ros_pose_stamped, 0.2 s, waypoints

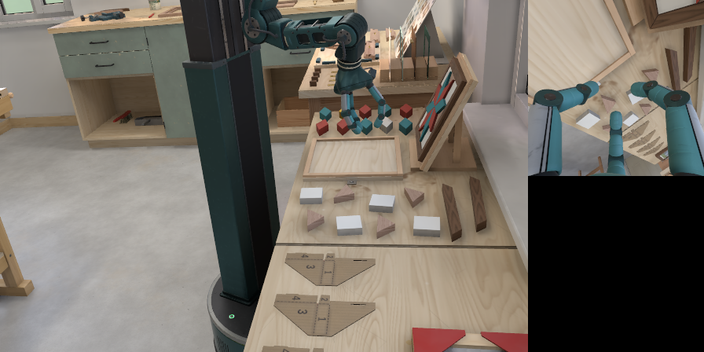R 314 -9 143, 33 -16 -93, 71 -61 35, 48, tips 0 -35 153, 27 16 153, -27 15 153. Base. Camera 839 -1175 635, -54 73 -43, 83 55 -11
pose: {position: {x: 0.3140, y: -0.0087, z: 0.1435}, orientation: {x: 0.890, y: 0.416, z: 0.115, w: 0.145}}
gripper: {position: 0.0483}
thumb: {thumb_x: 0.0000, thumb_y: -0.0350, thumb_z: 0.1529}
index: {index_x: 0.0272, index_y: 0.0157, index_z: 0.1529}
middle: {middle_x: -0.0267, middle_y: 0.0154, middle_z: 0.1529}
base: {forward: 0.0000, left: 0.0000, turn_left: 0.000}

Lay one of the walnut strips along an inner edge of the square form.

pose: {position: {x: 0.2876, y: 0.1591, z: 0.1566}, orientation: {x: 0.965, y: 0.238, z: 0.102, w: 0.041}}
gripper: {position: 0.0440}
thumb: {thumb_x: 0.0000, thumb_y: -0.0305, thumb_z: 0.1523}
index: {index_x: 0.0264, index_y: 0.0152, index_z: 0.1524}
middle: {middle_x: -0.0260, middle_y: 0.0150, middle_z: 0.1522}
base: {forward: 0.0005, left: 0.0000, turn_left: 0.001}
